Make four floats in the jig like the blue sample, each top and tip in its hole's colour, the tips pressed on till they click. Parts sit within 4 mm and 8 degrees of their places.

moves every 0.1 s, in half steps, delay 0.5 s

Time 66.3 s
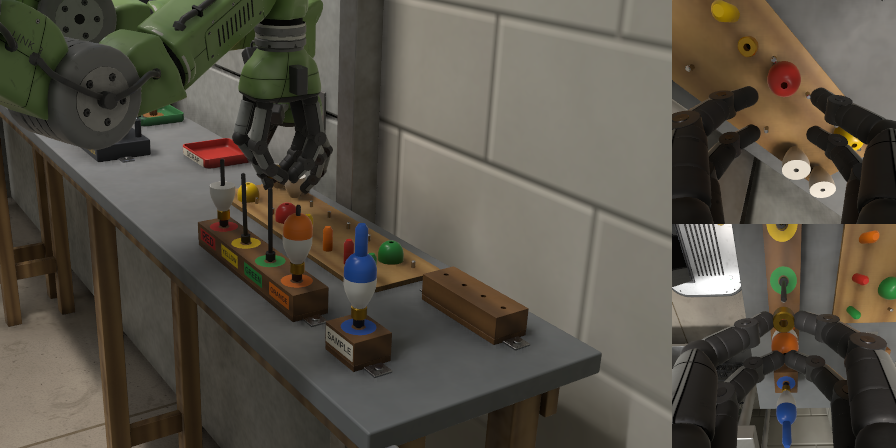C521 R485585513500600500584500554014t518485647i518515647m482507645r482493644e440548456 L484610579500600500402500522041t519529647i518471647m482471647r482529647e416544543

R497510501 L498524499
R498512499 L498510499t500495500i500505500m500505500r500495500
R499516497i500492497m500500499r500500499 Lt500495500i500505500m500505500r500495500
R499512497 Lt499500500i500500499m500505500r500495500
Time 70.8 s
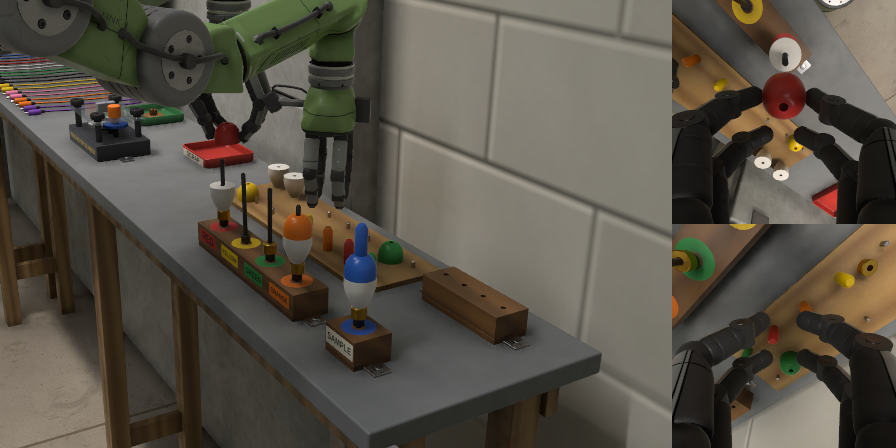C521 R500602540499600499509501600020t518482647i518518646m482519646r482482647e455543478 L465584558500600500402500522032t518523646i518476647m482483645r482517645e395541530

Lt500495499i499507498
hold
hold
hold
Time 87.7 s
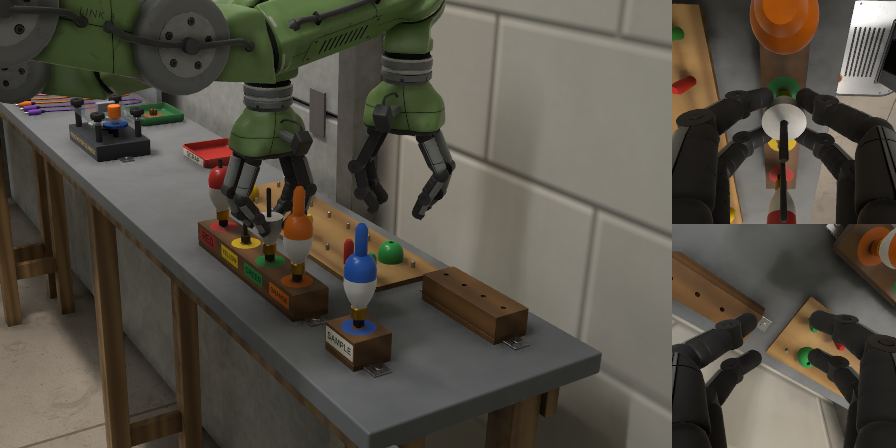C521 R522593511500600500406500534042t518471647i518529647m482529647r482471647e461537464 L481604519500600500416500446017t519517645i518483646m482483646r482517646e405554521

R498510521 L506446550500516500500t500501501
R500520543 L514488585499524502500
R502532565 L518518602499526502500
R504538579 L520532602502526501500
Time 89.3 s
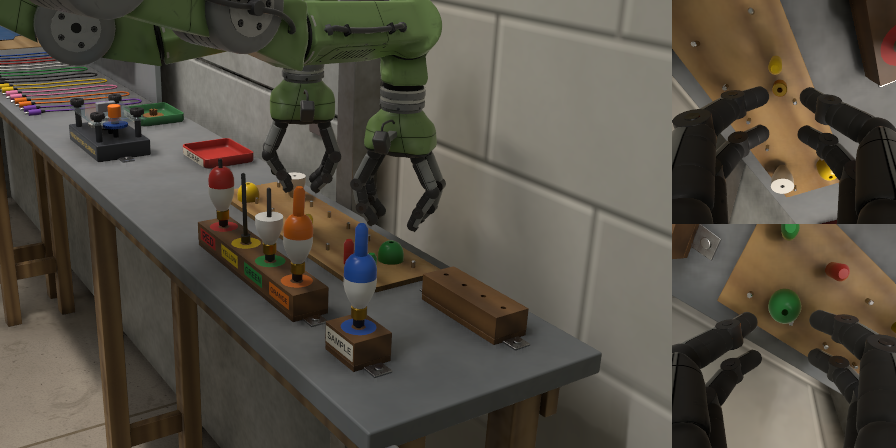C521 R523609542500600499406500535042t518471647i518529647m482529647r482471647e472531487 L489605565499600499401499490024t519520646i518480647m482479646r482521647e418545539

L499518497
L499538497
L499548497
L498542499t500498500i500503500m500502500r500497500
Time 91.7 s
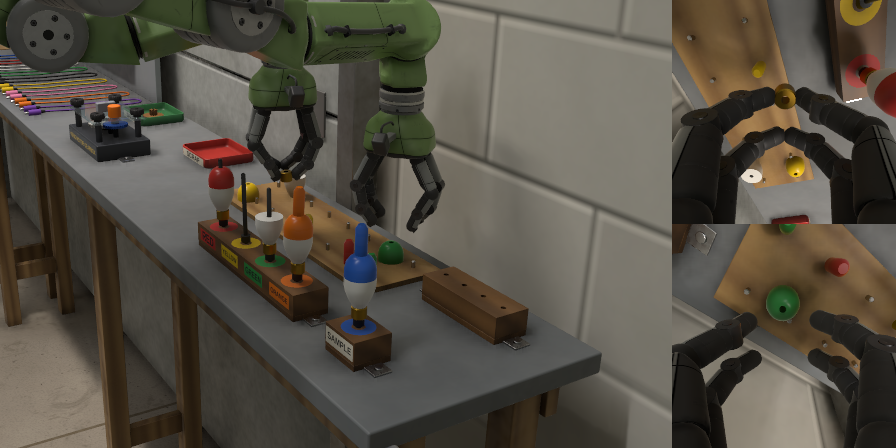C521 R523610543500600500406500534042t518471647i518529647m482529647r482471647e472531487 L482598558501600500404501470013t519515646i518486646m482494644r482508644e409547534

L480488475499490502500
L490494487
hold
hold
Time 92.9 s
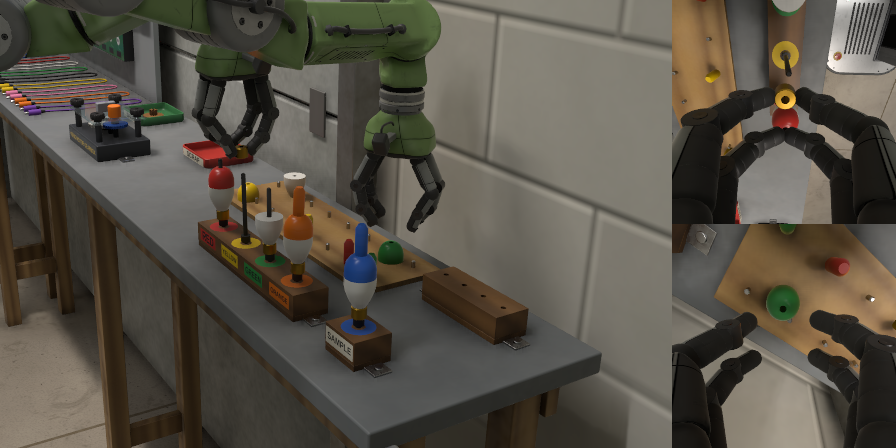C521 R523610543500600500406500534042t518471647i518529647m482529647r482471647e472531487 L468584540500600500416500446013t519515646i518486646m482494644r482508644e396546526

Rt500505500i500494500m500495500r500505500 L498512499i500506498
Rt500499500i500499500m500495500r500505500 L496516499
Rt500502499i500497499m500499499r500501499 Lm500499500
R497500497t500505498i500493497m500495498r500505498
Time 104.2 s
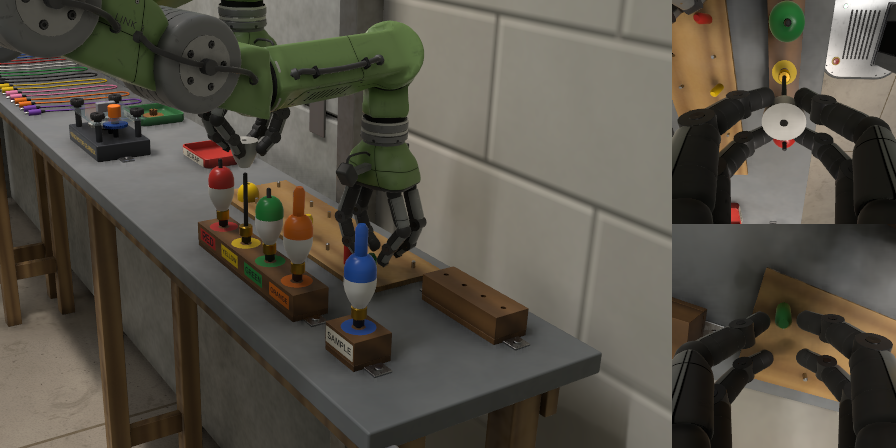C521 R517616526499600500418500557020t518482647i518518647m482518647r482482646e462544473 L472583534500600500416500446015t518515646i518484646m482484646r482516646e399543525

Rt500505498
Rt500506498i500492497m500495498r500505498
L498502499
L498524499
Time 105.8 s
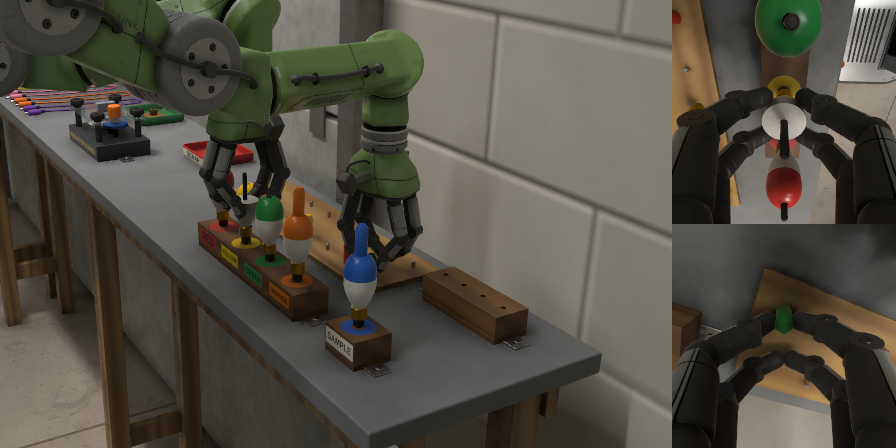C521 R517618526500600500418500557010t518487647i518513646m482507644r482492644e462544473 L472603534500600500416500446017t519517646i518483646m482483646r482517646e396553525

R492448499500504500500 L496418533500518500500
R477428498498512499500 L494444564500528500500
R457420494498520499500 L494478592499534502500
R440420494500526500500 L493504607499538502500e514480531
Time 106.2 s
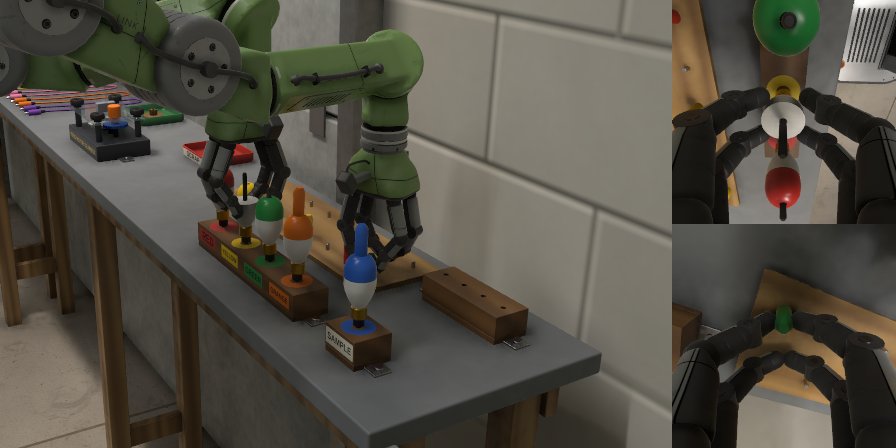C521 R517618526500600500418500557010t518487647i518513646m482507644r482492644e462544473 L472602534500600500416500446025t519521646i518480646m482480646r482521646e396553525

R429424494500526500500 L494518609502538501500e513486533
R424428492499526502500 L493528607502538501500
R422434491499526502500 L495532606503538499500
R428442491499524502500 L495538601503538499500
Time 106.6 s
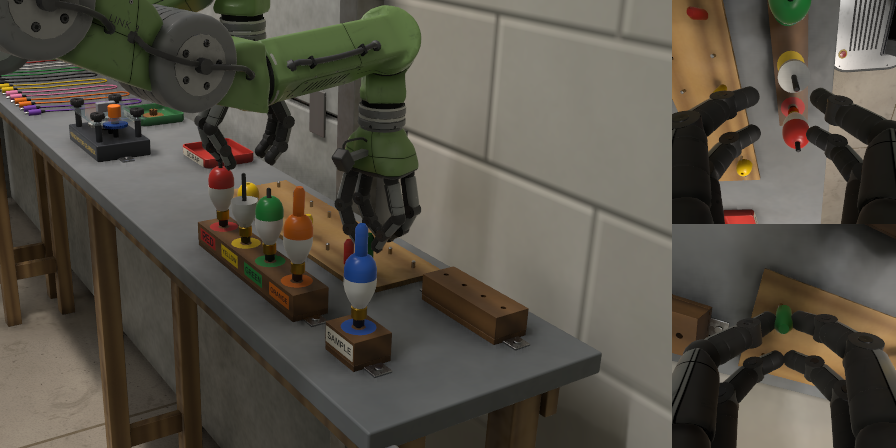C521 R516611526500600500420500559010t518487647i518513646m482507644r482492644e460543472 L472588538501600500411501455040t519528646i518472646m482471647r482529646e398546527

R438454493497520501500 L496542599503538499500
R453468494499514504500 L496546599500538500500
R469480497499508504500 L496548597500538500500
R486490499499504502500 L497546585503534499500
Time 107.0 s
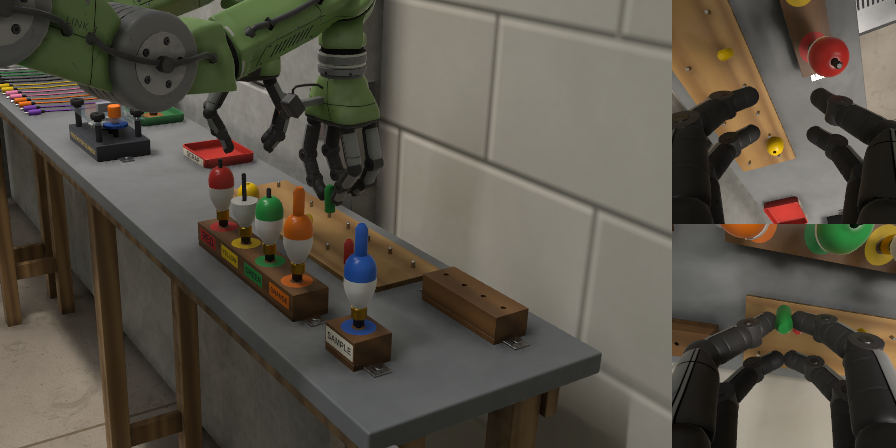C521 R502593524501600501433500574010t518487647i518513646m482507644r482492644e451542466 L470590564500600499401499484041t519528646i518472646m482471647r482529646e401543534

R494496498 L497542568503528499500
L498534544503520499500
L498524523503512499500
L498512506503506499500
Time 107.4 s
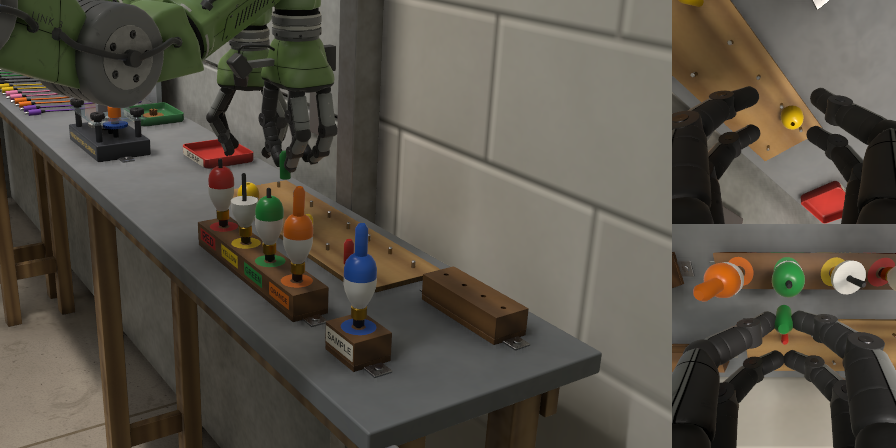C521 R489583523501600501445500583010t518487647i518513646m482507644r482492644e444540462 L469599585500600499401500511041t519528646i518472646m482471647r482529646e405543543

L500502500
hold
hold
hold
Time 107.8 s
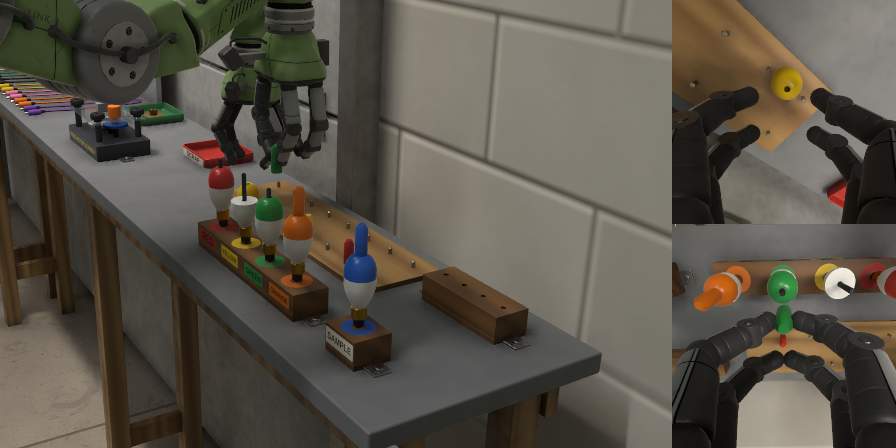C521 R487581523500600500446500584010t518487647i518513646m482507644r482492644e444539462 L468608601499600499405500532041t519528646i518472646m482471647r482529646e409542551

hold
R491504494 L499518497
R487510490 L499538497
R487514489 L499548497
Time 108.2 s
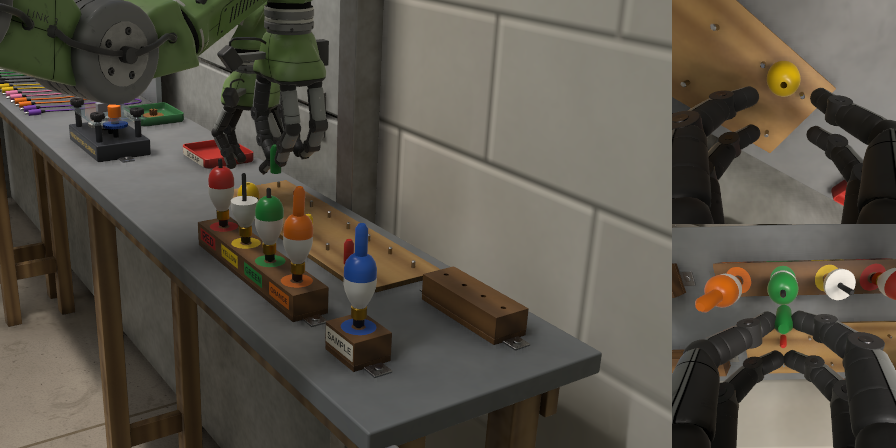C521 R487581522500600500446500584010t518487647i518513646m482507644r482492644e444539462 L468610602500600500406500534041t519528646i518472646m482471647r482529646e409543552

R490514492i500493498m500499500r500501500 L499544497t500498500i500502500m500503500r500498500
R495512496 L499532497t500493500i500507500m500508500r500492500
R499512497r500501500 L499516497t500499500i500502500m500502500r500498500
R499512497t500505498r500500499 Lt500497500i500506499m500506499r500494499
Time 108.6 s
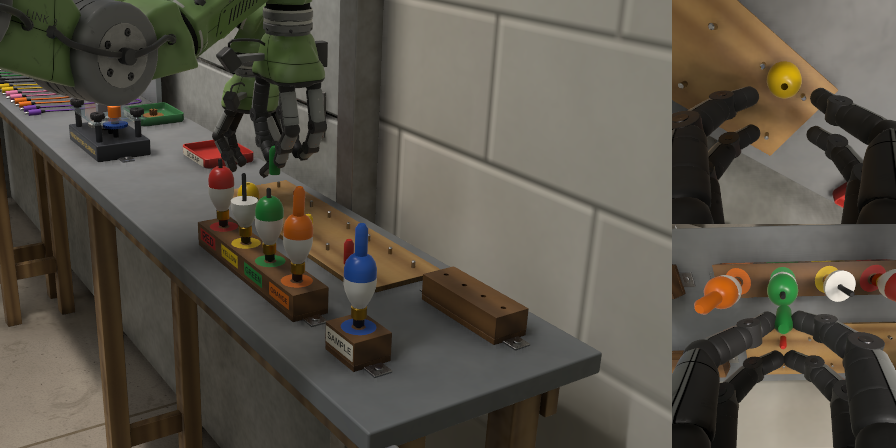C521 R487582522500600500446500584010t518487647i518513646m482507644r482492644e443540462 L468611602500600500406500534041t519528646i518472646m482471647r482529646e409543552

R499514497 L499500497t500501500i500499500m500503500r500497500
R499510497 Lm500505500r500496500
Lr500496501
Lt500497499i500504499m500503499r500497499
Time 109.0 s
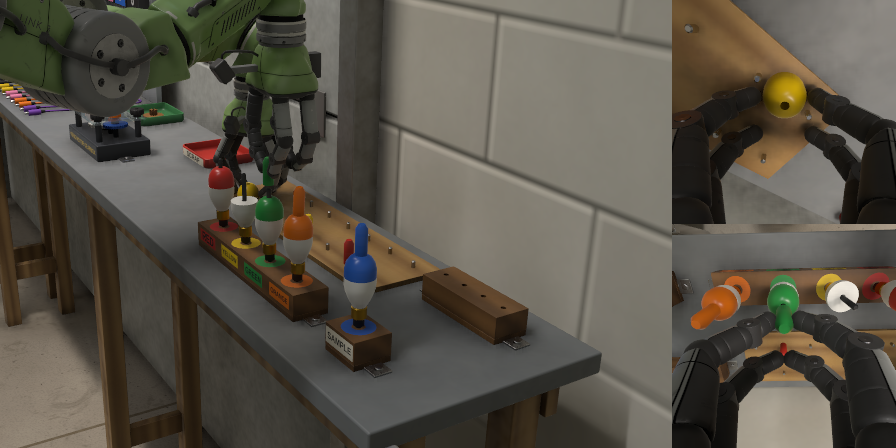C521 R485585521500600500446500584010t518488647i518513647m482507645r482492645e442542460 L468621601499600500406500534036t519526646i518474646m482473647r482527646e410545552

Lt500495499i500507499m500504498r500496498
R499504497t500507498i500489496m500496498r500505499 Lt500498500i500502500m500501500r500499500
R499510497t500518491i500473486m500481489r500519490 Li500503500m500503500r500497500
R499520497t500529483i500459473m500467477r500533478 Lt500497499i500504499m500503499r500496499
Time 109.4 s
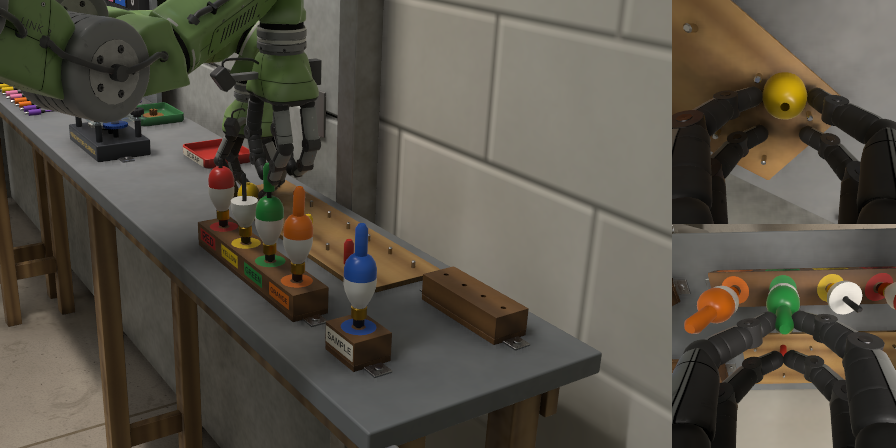C521 R485587521500600500446500584010t518488646i518513647m482507645r482492644e442543460 L468621601500600500406500534035t519526646i518475646m482479646r482522646e410546552

R500530496t500534477i500454464m500462469r500538470e499508497 Lt500496499i500505499m500505499r500495499
R500536496t500533478i500454465m500463470r500537471 Li500505499r500496499
R498534495t500532479i500454466
R500520496 Li500506499
R498508493 Lt500496499
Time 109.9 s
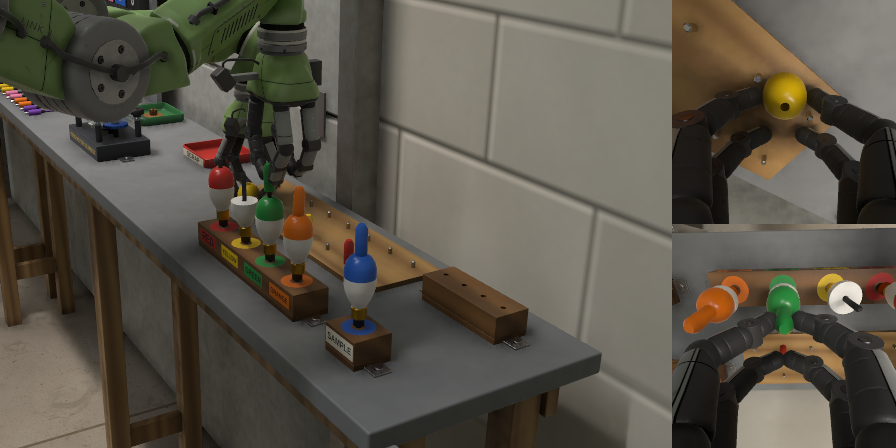C521 R485588521500600500446500584008t518488646i518513646m482505644r482493644e442543460 L468621602500600500406500534033t519525646i518476646m482482646r482518646e410546552

R498496495
R499496497 L500500500
R499496497
hold
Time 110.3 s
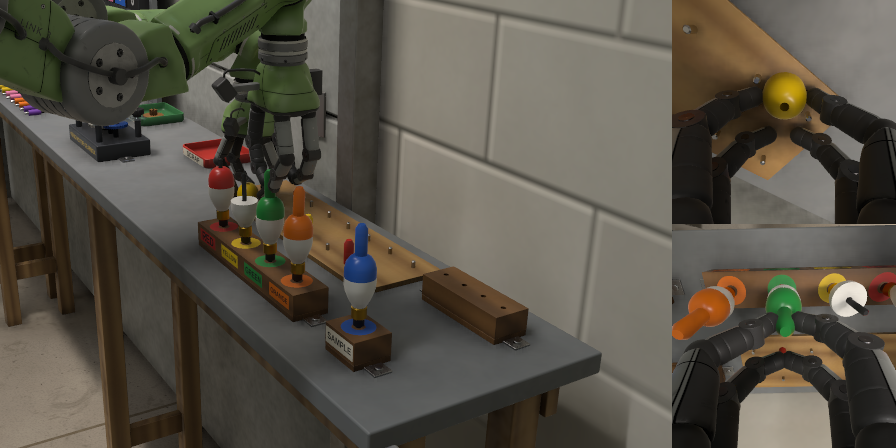C521 R485590522500600501446499584006t518490645i518512645m482504643r482495643e442544460 L468621601500600500406500534032t519524646i518476646m482487645r482513645e410545552

hold
hold
hold
R503500497t500530481i500456469m500466474r500534475
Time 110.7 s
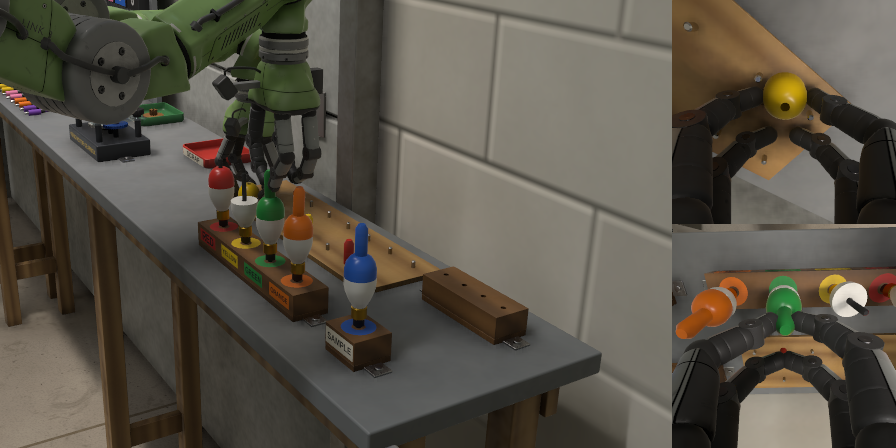C521 R486590521499600500446500584007t518490645i518512646m482504643r482495643e442544460 L468621602500600500406500534032t519524646i518476646m482487645r482513645e410546552

R508500497t500525486i500463477m500472481r500528482
Rt500520490i500470484m500479487r500521488
Rt500517493i500474488m500483491r500517492
R499498497t500515494i500478490m500486493r500514494
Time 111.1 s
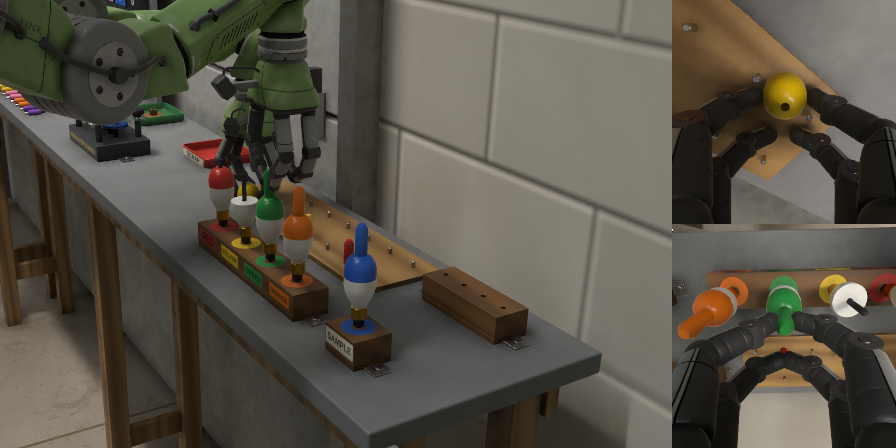C521 R485590521500600500446500584007t518490645i518512646m482504643r482495643e442544459 L468621602500600500406500534032t519524646i518476646m482487645r482513645e410546552

Rt500514494i500480491m500488494r500512494
Rt500512494i500482492m500491495r500510495
R492500499t500511495i500483493m500492496r500509496
R487500499t500509496i500488495m500494497r500506497
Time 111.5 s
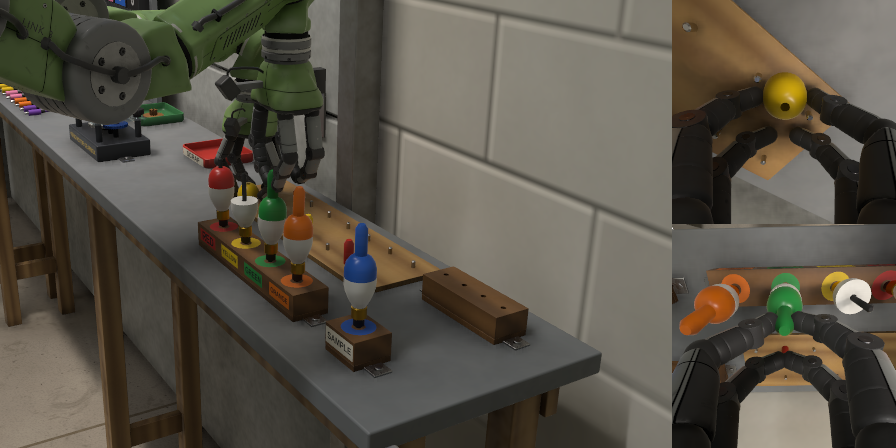C521 R486590521500600500446500584007t518489645i518512646m482504643r482495643e442544460 L468621602500600500406500534032t519524646i518476646m482487645r482513645e410546552

R489498500t500503499i500496499m500497499r500502499
R494500498t500499500i500501500m500499500r500499500
Ri500501500m500501500r500499500
R499500497t500498500i500501500m500502500r500498500
Rt500498500i500502500m500502500r500498500
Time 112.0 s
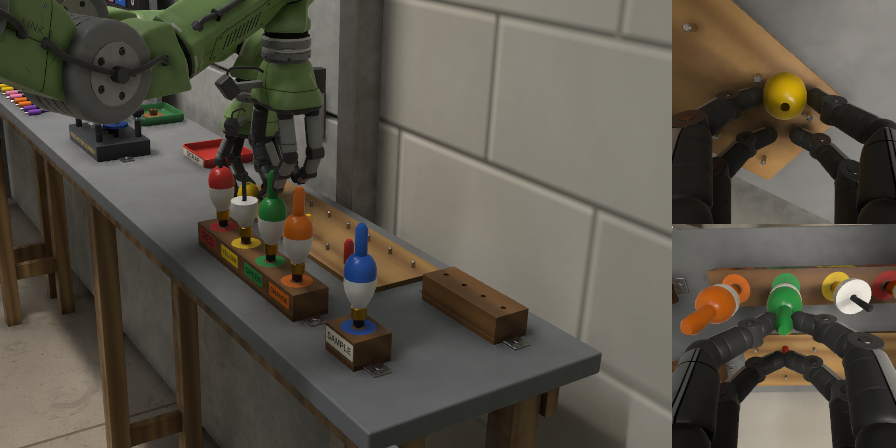C521 R486590521500600500446500584008t518488646i518513646m482505644r482494644e442544459 L468621602500600500406500534032t519524646i518476646m482487645r482513645e410546552

Rt500494500i500505500m500507501r500494501
Rt500494500i500506500m500510502r500491502
Ri500504500m500510502r500491502
Rm500507501
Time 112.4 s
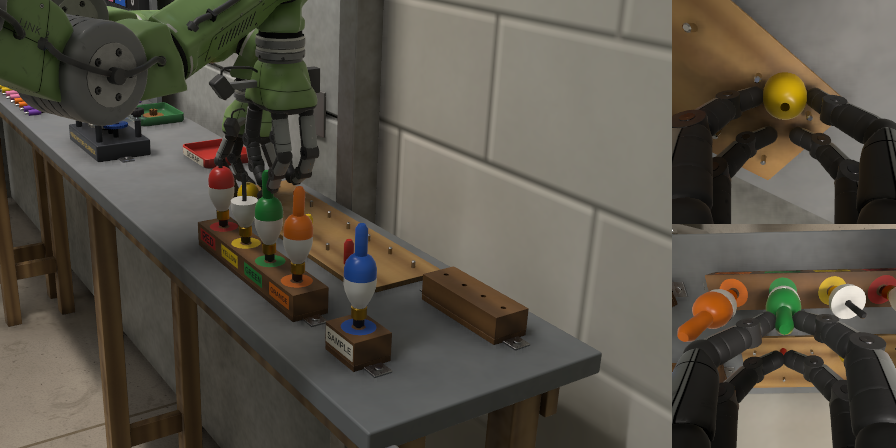C521 R485590521500600500446500584013t518487647i518515647m482507644r482492644e441544459 L468621602500600500406500534032t519524646i518476646m482487645r482513645e410546552

Rr500496501
Rm500502500
hold
Rm500501500
hold
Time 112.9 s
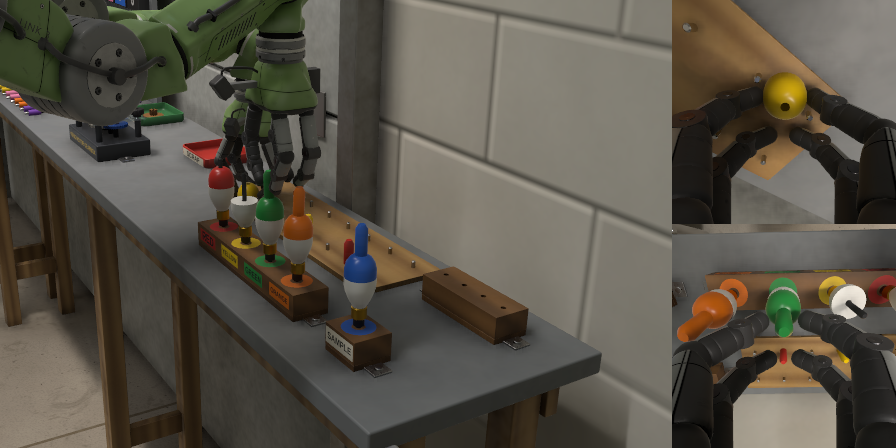C521 R485590521500600500446500584024t518480647i518520647m482515646r482484646e441544459 L468621602500600500406500534032t519524646i518476646m482487645r482513645e410546552

R502500501 L499494497
R518512509 L499472497
R536526518t500501500i500499500r500501500 L498444493500498500500
R551538529t500504498i500494498m500495498r500506498 L499430470500488500500
R560546534t500502500i500498500m500499500r500501500 L497430441500474500500
R567550537t500503499i500495499m500496499r500504499 L497436419500466500500e476496456
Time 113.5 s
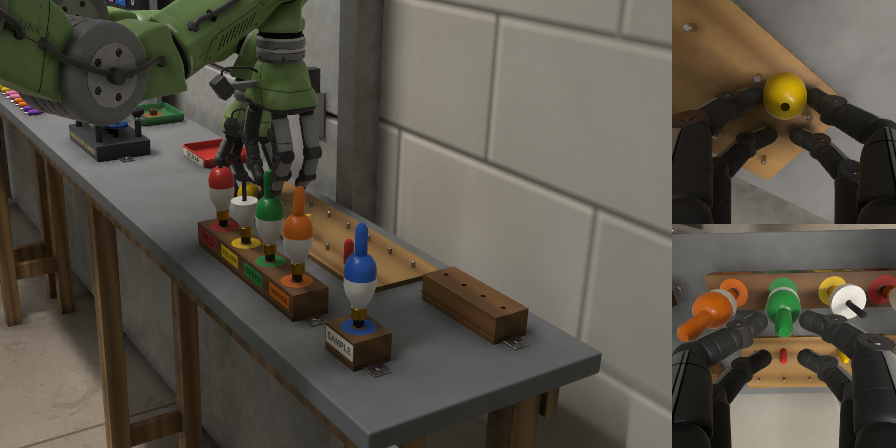C521 R485590521500600500446500584025t518480647i518520647m482520646r482481647e441544459 L468621602500600500406500534032t519524646i518476646m482487645r482513645e410546552

R568550535t500505499i500492498m500492498r500508498 L498440407500464500500
R560544532t500499501i500501501m500501501r500498501 L496444402499464502500
R551538529i500504501r500496501 L496446400497462501500
R537526521 L497450398498462499500
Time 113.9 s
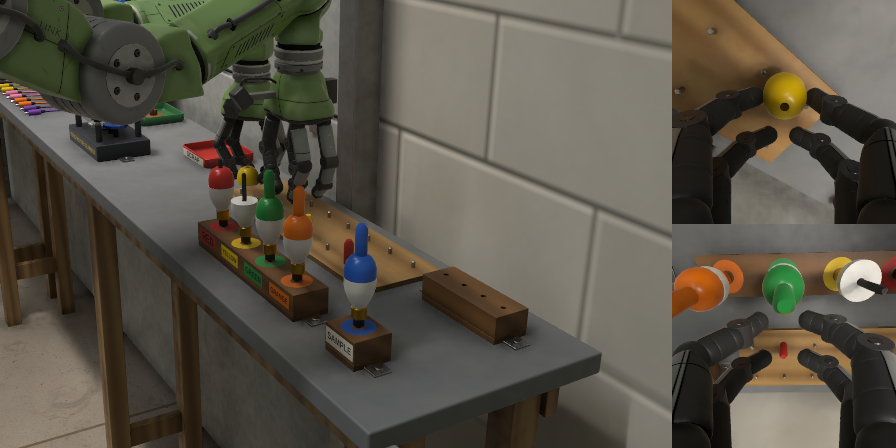C521 R491595525499600500446500584022t518481646i518519646m482519646r482482646e446545464 L468612599500600500405500531032t519524646i518476646m482487645r482513645e408545550

R523516513 L497452398498464499500
R509508504 L497454398497464501500
L496458400497462501500
L496466406499466502500
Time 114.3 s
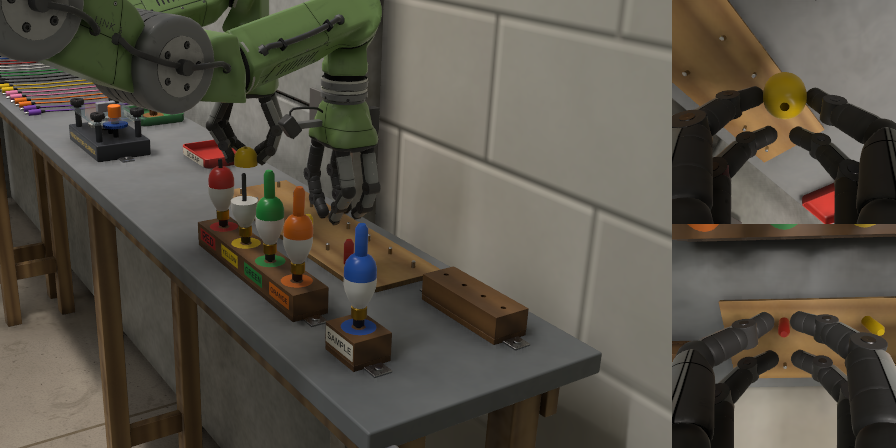C521 R505605533499600499446500584012t518485645i518513645m482513645r482487645e456544474 L468599581500600501400500506032t519524646i518476646m482487645r482513645e402545540

L497476419500472500500
L498490444498480499500
L499500465497488501500
R499498502 L498502482497494501500
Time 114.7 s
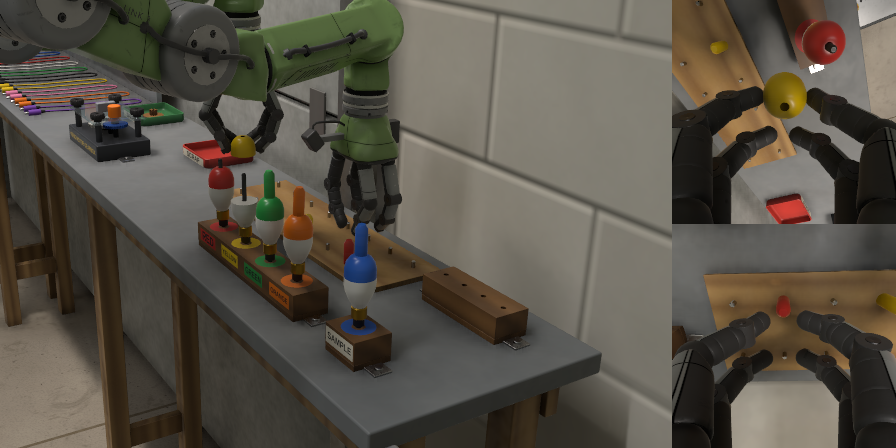C521 R511610537499600500446500584021t518482647i518518647m482518647r482482646e461542478 L468590563501600501401501483032t519524646i518476646m482487645r482513645e398544532

hold
hold
hold
R497514497 L501506486
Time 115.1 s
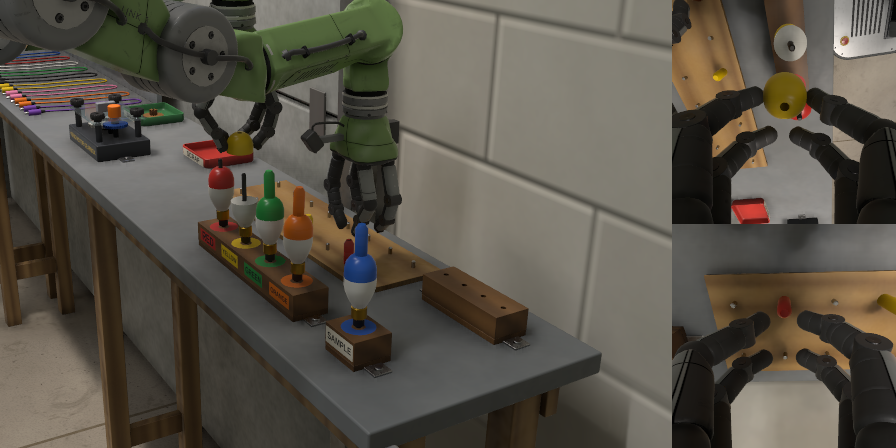C521 R511610536500600500446500584021t518482647i518519647m482518647r482482647e461542478 L468584544501600501408501460032t519524646i518476646m482487645r482513645e396544527

R497528497 L506512472e504504495
R497534497 L506514472e502502494
R499530497t500504500i500497500m500497500r500503500 L505512481
R499522497t500506500i500495500m500495500r500505500 L500512489
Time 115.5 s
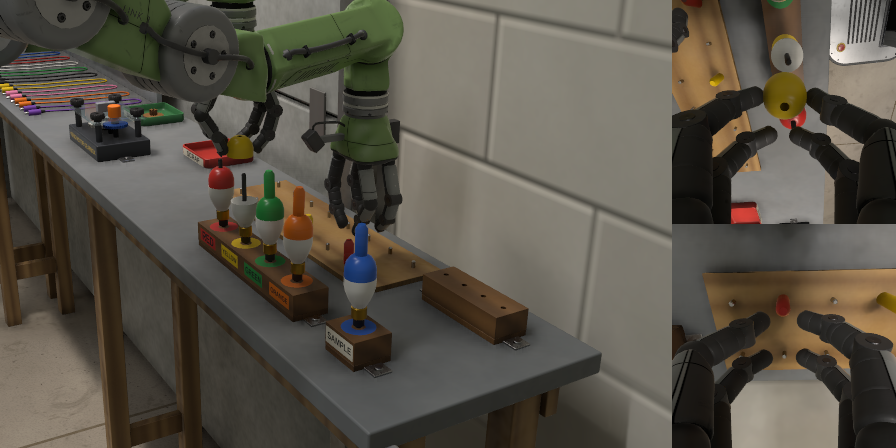C521 R511610537500600500446500584021t518482647i518519647m482518647r482482647e461542478 L468584542500600500409500458032t519524646i518476646m482487645r482513645e396544527

R498512499t500506500i500495500m500495500 L500510496
R498506499t500505500i500495500m500495500r500505500 L498512499
Rt500501500i500499500m500498500r500502500 L498514499
Rt500504498i500494498m500495498r500505498 L498510499
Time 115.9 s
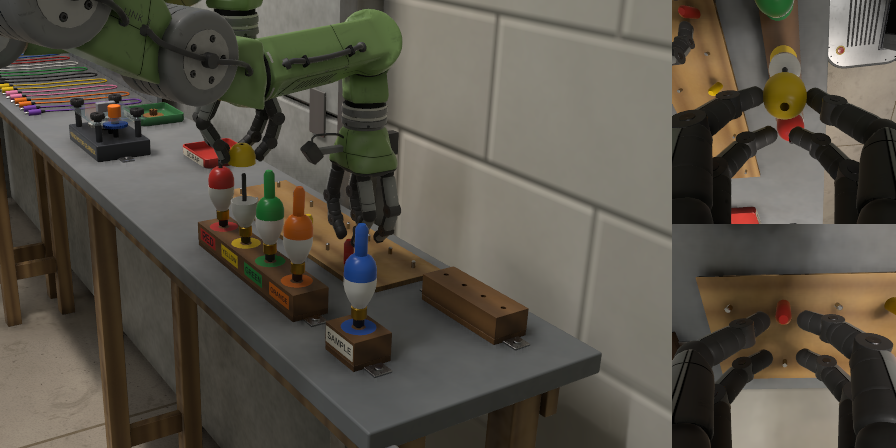C521 R511614537500600500446500584021t518482647i518519647m482518647r482482647e461544478 L469586539500600500409500458032t519524646i518476646m482487645r482513645e396545526

Rt500505498 L498504499
Rt500506498i500492497m500494498r500505498
hold
Rm500498499 L498502499
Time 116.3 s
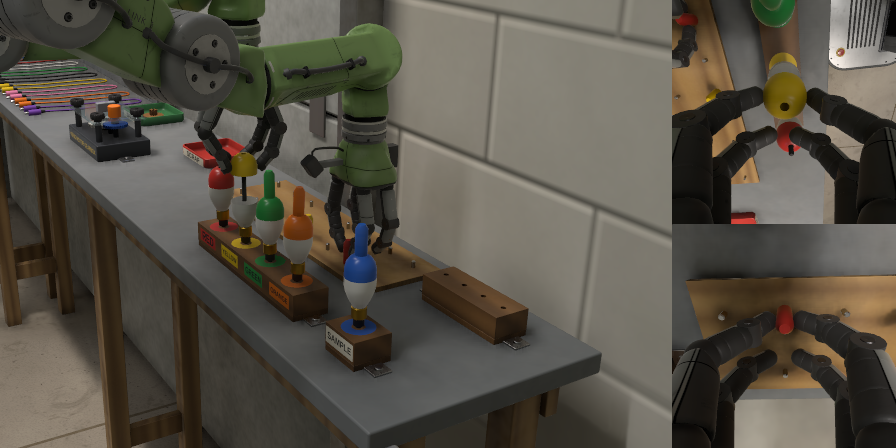C521 R511618536500600500446500584012t518487647i518515647m482514647r482486647e461544478 L470589537500600500409500458032t519524646i518476646m482487645r482513645e396546525

L498520499
L499538502t500497500i500505499
L499538502t500499500i500502500
L500524500t500501500i500499500m500499500r500501500
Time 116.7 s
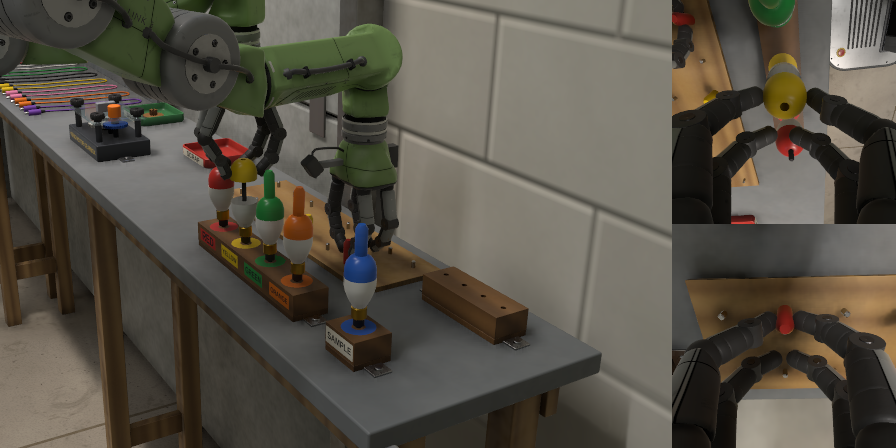C521 R511618537500600500446500584010t518488647i518514647m482509645r482491645e461544478 L470591537500600500409500458032t519524646i518476646m482487645r482513645e396547525

L500510500i500499500m500498500r500502500
L498504499t500502500i500498500m500497500r500503500
L498502499t500503500i500497500m500497500r500503500
L498498499t500505500i500495500m500493501r500507501
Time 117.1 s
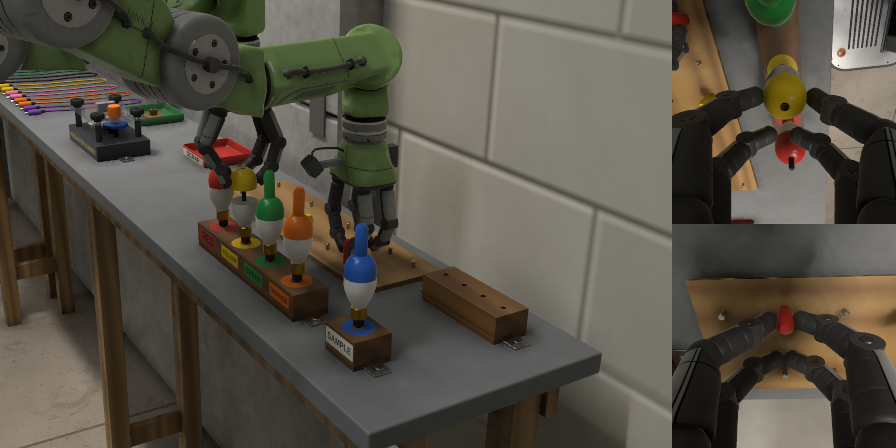C521 R511618536500600500446500584010t518488647i518514647m482507644r482492645e461544478 L470595537500600500409500458032t519524646i518476646m482487645r482513645e395549525

L498474499t500503500i500497500m500489501r500512501
R498494499 L492452503t500501500m500489502r500511502
R496472499 L475442525t500499500m500492501r500508501
R494446500 L455446545r500504501
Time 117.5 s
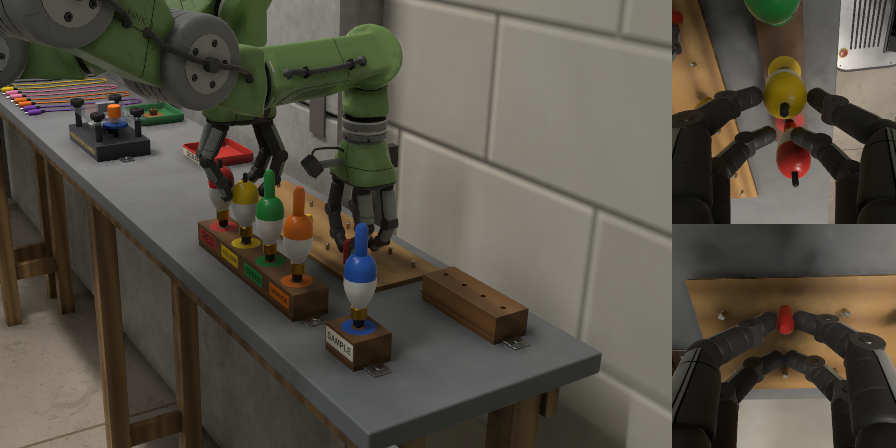C521 R511618537500600500446500584010t518488647i518514647m482507644r482492645e461544478 L470599538500600500409500458034t519525646i518475647m482486645r482514645e395551525

R474430507 L438456560m500498500
R449428516 L431468567
R428434525e468484505 L429478571m500499500r500501500
R419440531 L429482571
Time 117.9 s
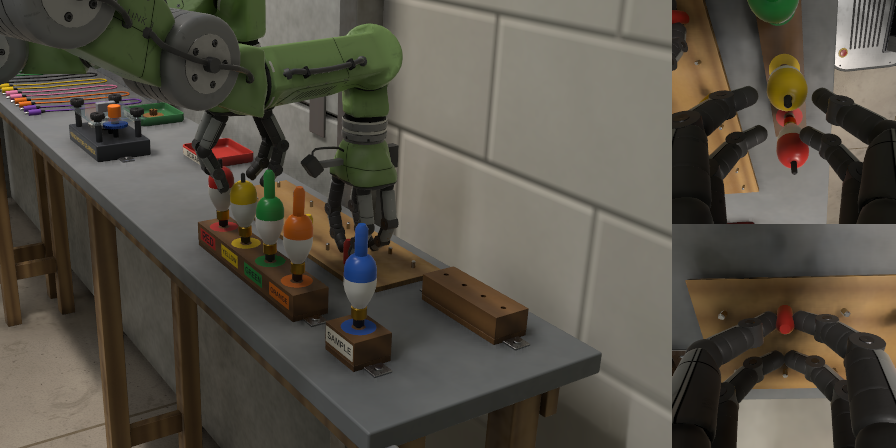C521 R511618537500600500446500584010t518488647i518514647m482507644r482492645e461544478 L470594538500600500409500458043t519530647i518471647m482476646r482524646e395549526

R417444532 L429486571
R415446531 L432490570
R415448531 L439492562
R415450531 L447494552e486484497
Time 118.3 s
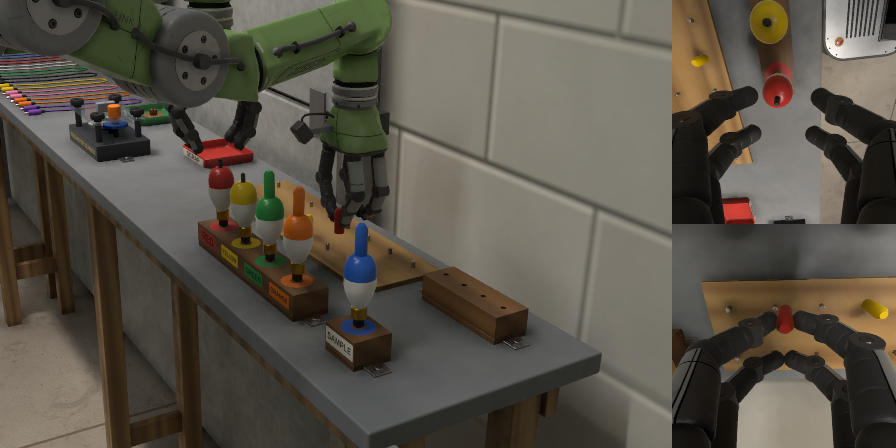C521 R506605538500600501446500584010t518488647i518514647m482507644r482492645e457543477 L458585549501600499409501458042t519529647i518471647m482472646r482528647e388545527

R423454528 L462496537
R436462522 L477498519
R463478511 L491498507e503508503
hold
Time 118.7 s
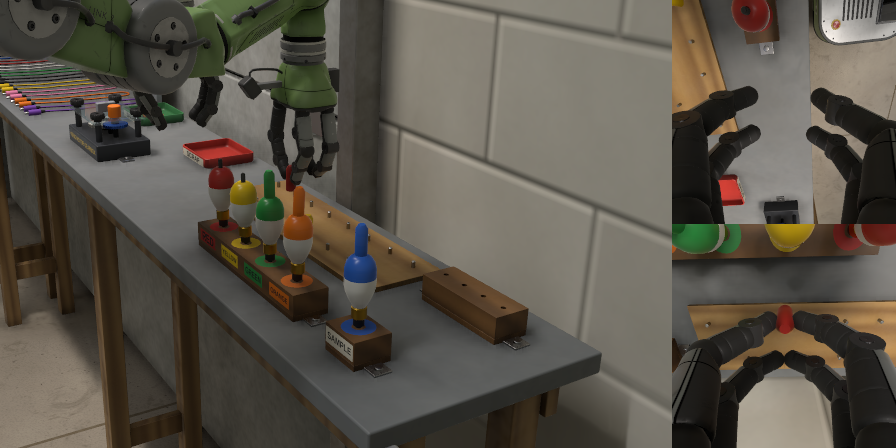C521 R489593545500600500446500584010t518488647i518514647m482507644r482492645e450540478 L444582564501600499409501458042t519529647i518471647m482471646r482529647e380542526

L501500498
R496496499
R484492502 L496500499
R481488503 L494498500
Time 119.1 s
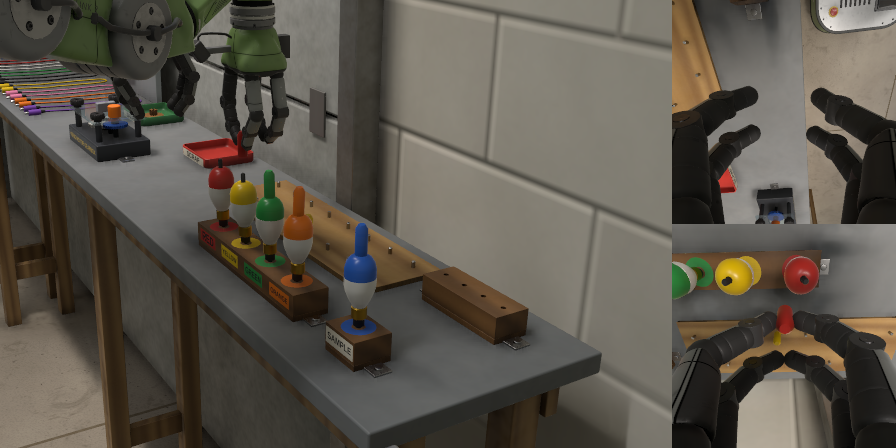C521 R472584550501600500446500584010t518488647i518514647m482507644r482492645e444538480 L435581573501600499409500458042t519529647i518471647m482471646r482529647e378540525

R489492502
hold
hold
hold
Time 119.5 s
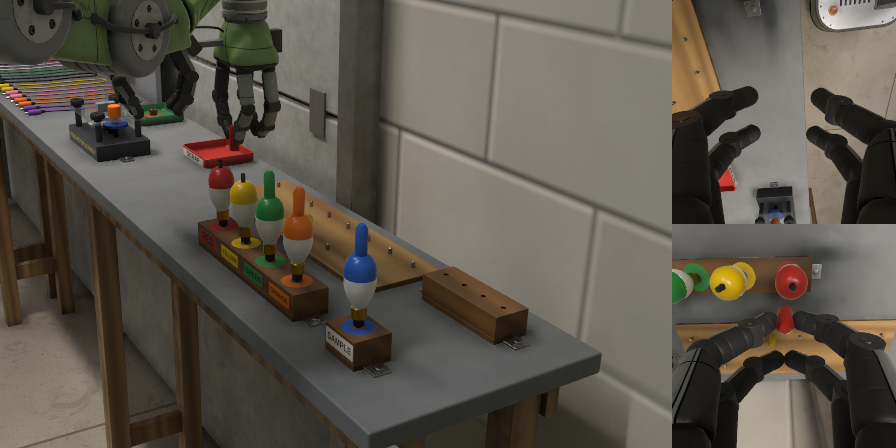C521 R471583551500600500446500584010t518488647i518514647m482507644r482492645e443537481 L435581573500600500409500458042t519529647i518471647m482471646r482529647e378541526

hold
hold
R500498496 L500498496
hold
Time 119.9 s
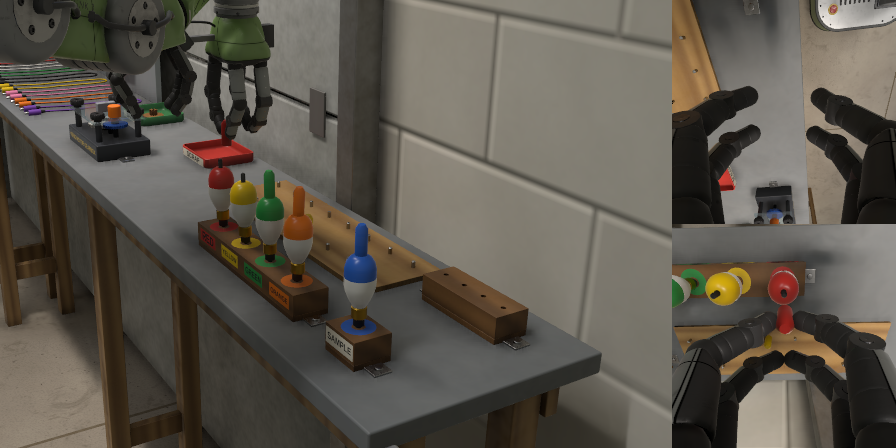C521 R468582552500600500446500584010t518488647i518514647m482507644r482492645e443537481 L434581573500600500409500458042t519529647i518471647m482471646r482529647e378541526

hold
hold
R492504493t500507497i500491497m500497499r500503499
R487510489t500510496i500486495m500493497r500507497
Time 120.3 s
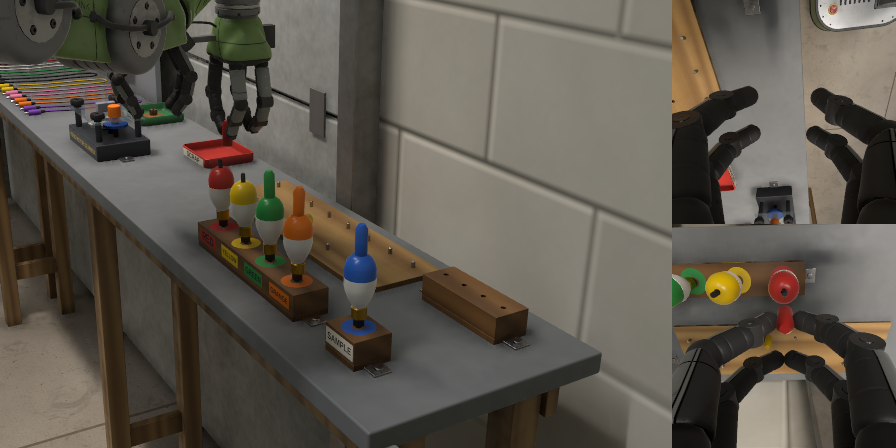C521 R468582552500600500446500584010t518488647i518514647m482507644r482492645e443537481 L435581573500600500409500458042t519529647i518471647m482471646r482529647e378541526

R485512488i500485494m500492497r500508497
R488512491t500510496
R493512495
R499514497
R501514498
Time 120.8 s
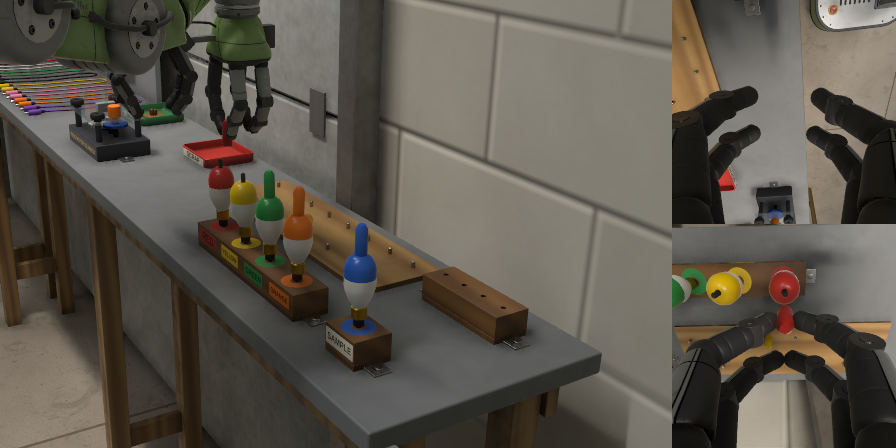C521 R468582552500600500446500584010t518488647i518514647m482507644r482492644e442537481 L435581573500600500409500458042t519529647i518471647m482471646r482529647e378541526

R501514498e499500497
R500510496 L499498497
hold
hold
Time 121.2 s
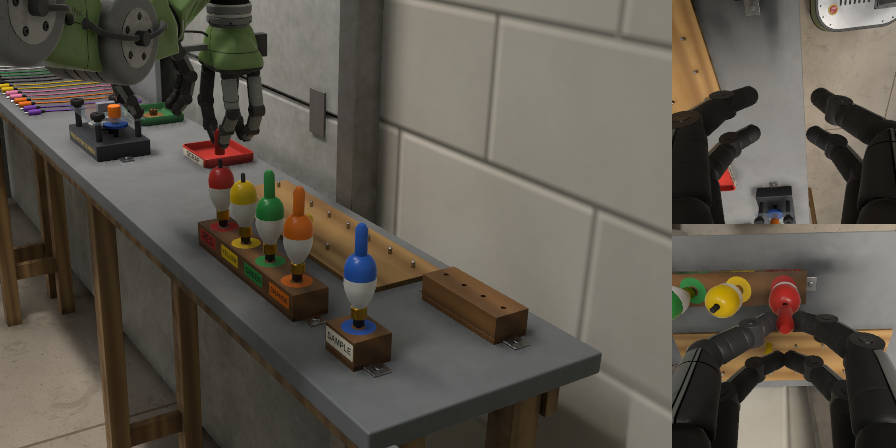C521 R466585550500600500446500584009t518489647i518514647m482506644r482494644e441539479 L435581573500600500409500458042t519529647i518471647m482471646r482529647e378541526

hold
R501510498t500514494i500481492m500489495r500511495
R501520496t500524487i500467481m500475484r500525484e500502500 Le507524505
R502532494t500534477i500454466m500462470r500538470
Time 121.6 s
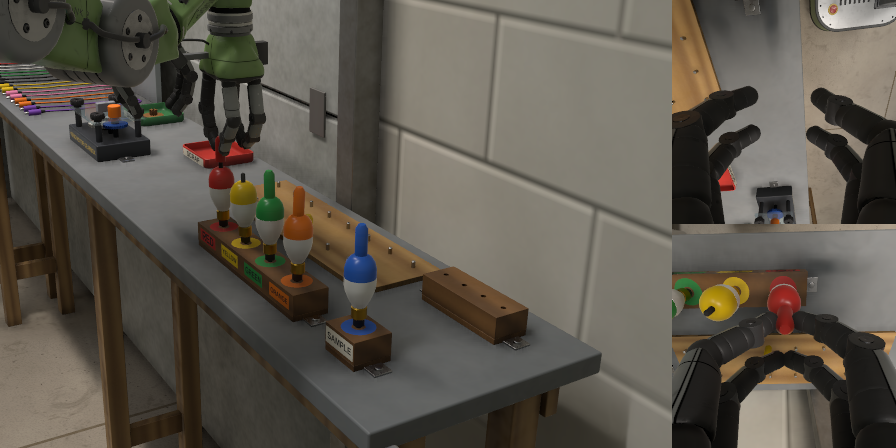C521 R466587550500600500446500584009t518489647i518514646m482506644r482494644e441540479 L435581573500600500409500458042t519529647i518471647m482471646r482529647e378541526

R502536494t500534477i500453465m500462469r500538469
R502534494i500454466
R500522494m500463470r500537470
R498510493
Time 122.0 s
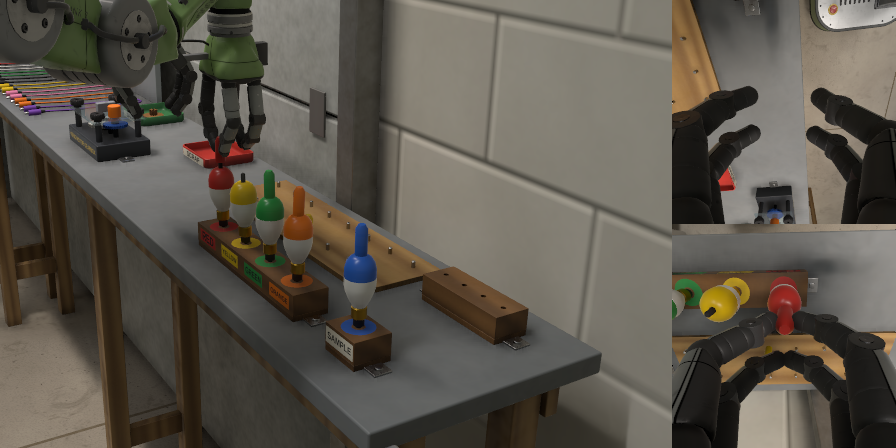C521 R466588550500600500446500584009t518489647i518513646m482506644r482494644e441540479 L435581573500600500409500458042t519529647i518471647m482471646r482529647e378541526

R498498493
R500496496
hold
hold
